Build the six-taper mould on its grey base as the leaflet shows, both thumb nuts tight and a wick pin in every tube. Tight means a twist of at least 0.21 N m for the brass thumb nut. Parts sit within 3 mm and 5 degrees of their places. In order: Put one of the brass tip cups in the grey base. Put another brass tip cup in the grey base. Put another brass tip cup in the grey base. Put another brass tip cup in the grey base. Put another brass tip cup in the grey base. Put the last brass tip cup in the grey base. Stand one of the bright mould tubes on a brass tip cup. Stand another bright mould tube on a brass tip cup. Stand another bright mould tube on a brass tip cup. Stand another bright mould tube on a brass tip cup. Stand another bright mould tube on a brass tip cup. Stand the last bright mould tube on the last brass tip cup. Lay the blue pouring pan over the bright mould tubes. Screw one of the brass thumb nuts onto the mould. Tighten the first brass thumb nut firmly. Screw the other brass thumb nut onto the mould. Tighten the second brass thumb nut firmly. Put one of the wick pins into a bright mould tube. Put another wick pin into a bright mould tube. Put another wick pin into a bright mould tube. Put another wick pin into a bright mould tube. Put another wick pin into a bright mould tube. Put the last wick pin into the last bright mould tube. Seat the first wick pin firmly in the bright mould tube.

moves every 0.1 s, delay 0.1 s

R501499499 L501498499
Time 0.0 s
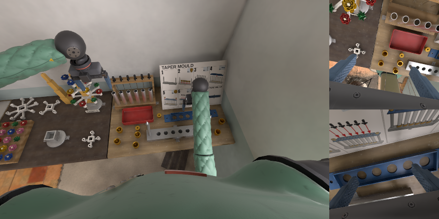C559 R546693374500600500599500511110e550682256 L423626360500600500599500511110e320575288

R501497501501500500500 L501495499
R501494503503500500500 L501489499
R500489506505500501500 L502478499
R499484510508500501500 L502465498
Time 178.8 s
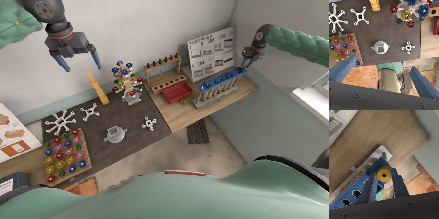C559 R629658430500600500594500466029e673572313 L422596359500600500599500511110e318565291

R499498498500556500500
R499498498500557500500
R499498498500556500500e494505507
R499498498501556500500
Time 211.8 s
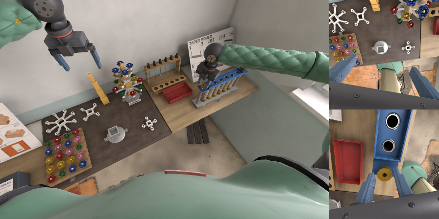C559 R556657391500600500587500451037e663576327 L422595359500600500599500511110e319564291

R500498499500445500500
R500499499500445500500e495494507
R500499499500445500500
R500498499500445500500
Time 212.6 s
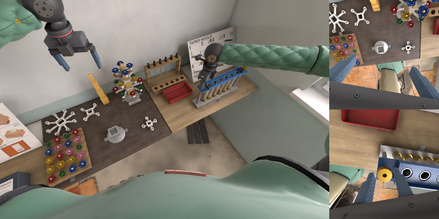C559 R556657391500600500547500588037e663571329 L422595359500600500599500511110e319564291

R501499499500446500500e494495508
R501498499500445500500
R500497499500445500500
R499499498500445500500e494495508
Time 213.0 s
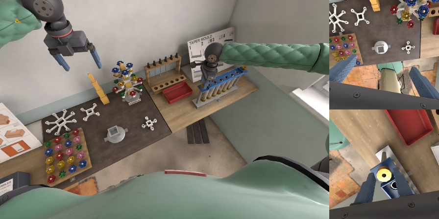C559 R557657391500600500470500595037e663568330 L422595359500600500599500511110e319564291

R499499499500445500500
R500498499500444500500
R500498499500445500500e495495507
R500498499500445500500
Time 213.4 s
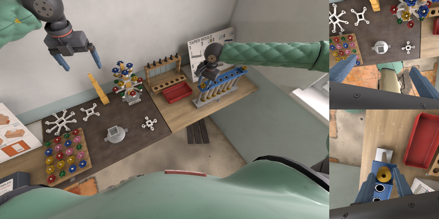C559 R556657391500600500407500536037e662565331 L422595359500600500599500511110e319564291

R500499499500444500500
R500499499500444500500e495495507
R500499499500446500500
R500498498500456500500
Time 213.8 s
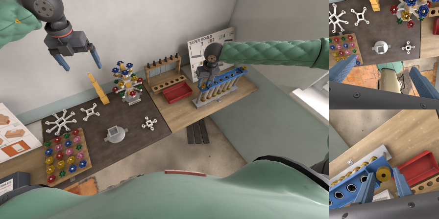C559 R556657391500600500405500468037e662563332 L422595359500600500599500511110e319564291

R500499498500468500500
R500498499500483500500
R500499499500494500500
hold
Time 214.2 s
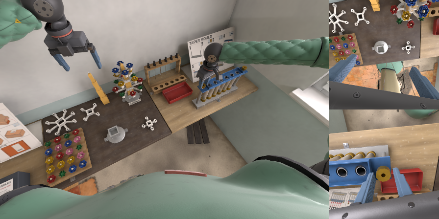C559 R556657391501600500419500441037e662562332 L422595359500600500599500511110e319564291

hold
R501498499500500500463
hold
hold
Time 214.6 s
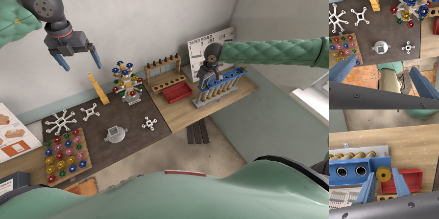C559 R557657391501600500419500441029e662562332 L422595359500600500599500511110e319564291

hold
R499498498500503500500
R499498498500514500500
R499498498500527500500e496502504
R499498498500541500500
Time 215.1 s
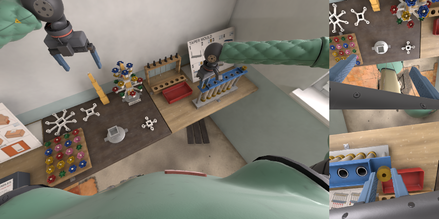C559 R557657391501600500412500452029e662563332 L422595359500600500599500511110e319564291

R499498498500551500500
R499498498501555500500e497507502
R499498498501556500500
R499498498500556500500
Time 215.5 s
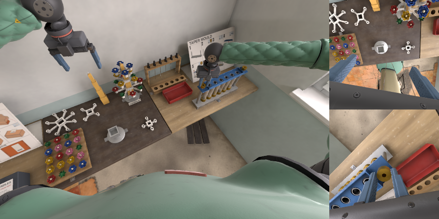C559 R557657391501600500405500532029e662565331 L422595359500600500599500511110e318564291

R499498498500556500500e496508503
R499498498500557500500
R499498498500555501500
R499498498500556501500e495509503
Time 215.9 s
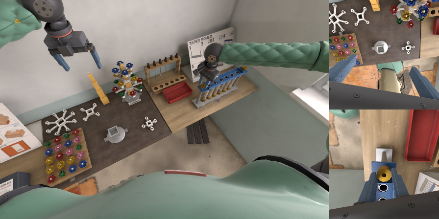C559 R557657391501600500448500585029e662568330 L422595359500600500599500511110e319564291

R499499498500556500500
R499499498500555500500e495507504
R499499498500556500500
R499499498500557500500
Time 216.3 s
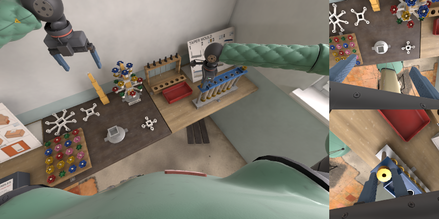C559 R557657391501600500535500594029e662570329 L422595359500600500599500511110e318564291

R499499499501556500500e496509502
R499499499501555500500
R499499499501557500500
R499499499500557500500e496508503
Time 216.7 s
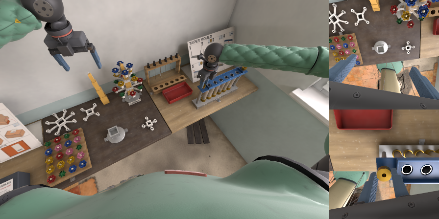C559 R557657391500600500587500549029e663573328 L422595359500600500599500511110e319564291

R499499499500556500500
R499499499500555500500
R499499499501556500500e496509501
R499499499501556500500
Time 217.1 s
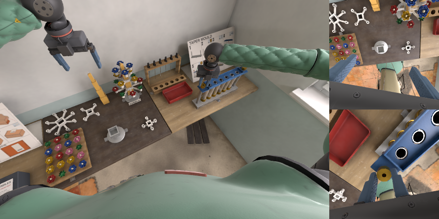C559 R557657391500600500596500470029e663576327 L422595359500600500599500511110e319564291

R499499499500556500500
R499499499500556500500e496509502
R499499499501554500500
R499499499501543500500
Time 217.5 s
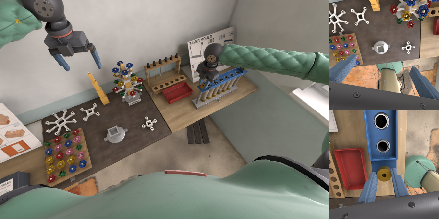C559 R557657391501600500544499410029e663579326 L422595359500600500599500511110e319564291

R499499499500532501500
R499499499500518501500
hold
hold
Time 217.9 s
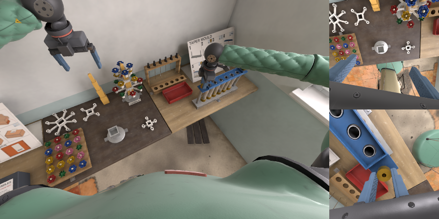C559 R557657391500600499506499400029e663581326 L422595359500600500599500511110e318564291

R499498499501500500510
R499498499501498500508
R499499499501486500500e497498505
R500499498500472500500
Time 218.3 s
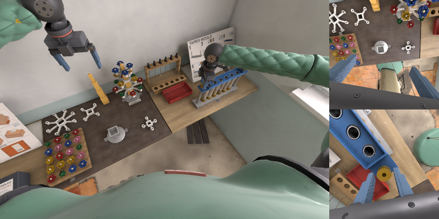C559 R556657391500600500509500400037e663580326 L422595360500600500599500511110e319564291

R500498498500459500500
R500498499500449500500e496495507
R501499499500446500500
R501499499500445500500
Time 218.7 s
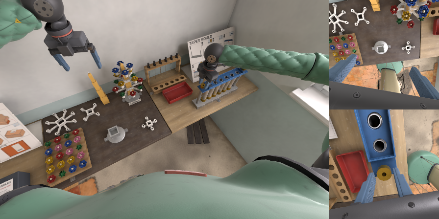C559 R556657391500600500573500432037e663577327 L422595359500600500599500511110e319564291

R500499499500444500500e496494507
R500499499500444500500
R500498499500444499500
R500499498500443499500e495495508
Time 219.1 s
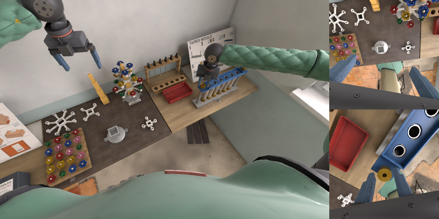C559 R557658391500600500600500496037e663575328 L422595359500600500599500511110e319564291

R500498499500444500500
R500498499500444500500
R500498498500445500500e495495507
R500498499500444500500
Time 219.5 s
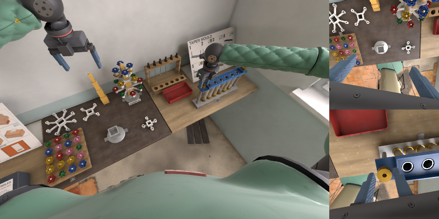C559 R557657391500600500564500577037e663571329 L422595359500600500599500511110e319564291

R500498499500445500500
R500499499500444499500e495495508
R500499499501443499500
R500498499500444500500
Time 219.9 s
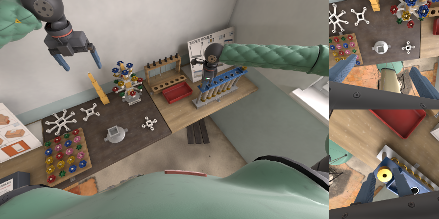C559 R557657391500600501489499599037e663568330 L422595359500600500599500511110e319564291

R500499498500444500500e495494507
R500498499500444500500
R500499499500445500500
R500499499500444500500e494495507
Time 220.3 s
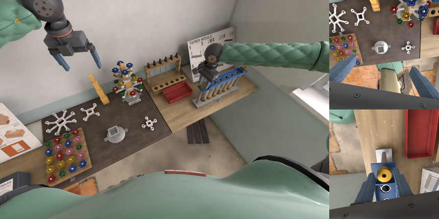C559 R557657391500600500420500560037e662566331 L422595359500600500599500511110e319564291

R500499499500444500500
R500498499500443500500
R500498498501444500500e494496507
R500498498501446500500
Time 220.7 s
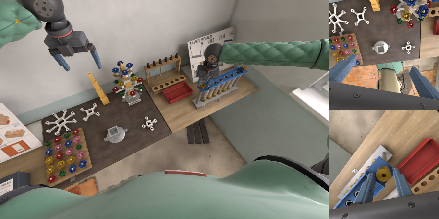C559 R557657391500600500401500483037e662563332 L422595359500600500599500511110e319564291

R500498499500456499500
R500499499500467499500
R500499499500483500500
hold
